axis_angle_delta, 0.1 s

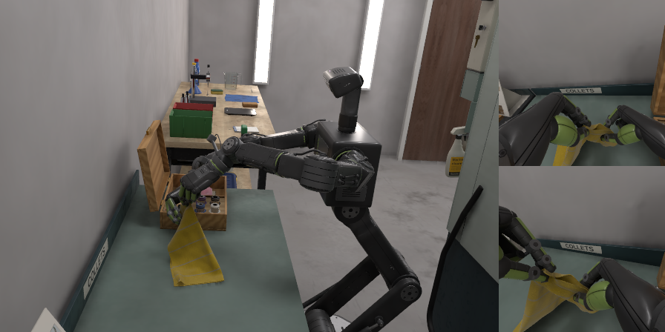R 594 232 110, -18 74 -64, 98 22 -2, 0, tips 15 38 126, 25 48 125, 7 50 127, -10 40 61, -21 40 55. L 573 262 193, 23 -23 -95, -84 -53 -8, 0, tips 13 -38 125, 24 -48 125, 6 -49 126, -10 -43 56, -22 -41 51. Base. Camera 496 1540 792, -8 -93 -35, -100 6 7

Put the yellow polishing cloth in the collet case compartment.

right thumb: 0.4 3.8 -1.9; index: -0.7 -1.6 -0.8; middle: -0.3 -1.8 -1.1; ring: 0.0 0.1 -0.4; little: 0.0 0.1 -0.3
left position: 0.0 0.0 0.0; thumb: 0.7 -3.5 -1.7; index: -0.6 1.6 -0.8; middle: -0.1 1.7 -1.0; ring: 0.0 0.0 0.0; little: 0.1 0.1 0.1
base: 0.0 0.0 0.0
